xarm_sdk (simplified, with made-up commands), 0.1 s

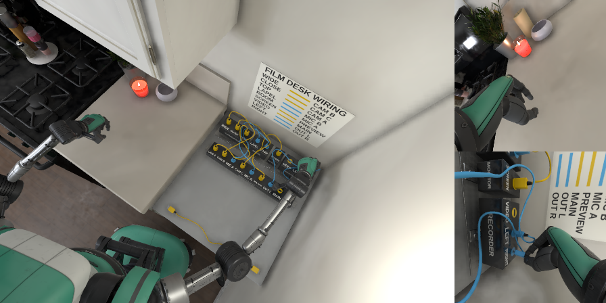R 653 -694 108, 20 -72 -67, 96 26 0, 0, tips 13 37 125, 16 53 126, 7 44 68, -10 40 61, -21 40 55. L 559 204 102, -1 0 -100, -100 0 1, 9, tips 15 -30 124, 15 -65 125, 6 -43 74, -10 -40 66, -21 -39 60. Base. Camera 268 -336 1028, 36 2 -93, 27 -96 8
right.set_servo_cartesian([652.8, -693.6, 107.9, 179.6, 48.0, 105.1])
right.set_gripper_position(0)
right.move_thumb(13.3, 37.3, 124.9)
right.move_index(16.5, 53.2, 126.1)
right.move_middle(6.6, 44.2, 68.2)
right.move_ring(-9.9, 40.2, 60.9)
right.move_little(-20.7, 39.9, 55.0)
left.set_servo_cartesian([558.6, 204.2, 102.4, 179.5, 0.1, -89.8])
left.set_gripper_position(84)
left.move_thumb(15.2, -29.5, 124.0)
left.move_index(15.4, -64.5, 125.1)
left.move_middle(6.2, -43.4, 73.9)
left.move_ring(-9.9, -40.1, 66.1)
left.move_little(-21.4, -39.4, 59.8)
base.move(0.0, 0.0, 0.0)

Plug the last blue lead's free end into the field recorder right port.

right.set_servo_cartesian([650.9, -695.2, 95.0, 180.3, 47.6, 105.5])
right.move_thumb(16.6, 54.9, 118.9)
right.move_index(19.1, 36.4, 119.7)
right.move_middle(6.6, 44.2, 65.2)
right.move_ring(-9.9, 40.2, 59.1)
right.move_little(-20.7, 39.8, 53.0)
left.set_servo_cartesian([559.6, 203.3, 102.0, 179.5, 0.1, -89.8])
left.set_gripper_position(85)
left.move_thumb(15.1, -29.6, 124.0)
left.move_index(14.8, -64.7, 124.9)
left.move_middle(6.5, -43.6, 73.6)
left.move_little(-20.8, -39.5, 59.0)
base.move(0.1, 0.0, 0.0)
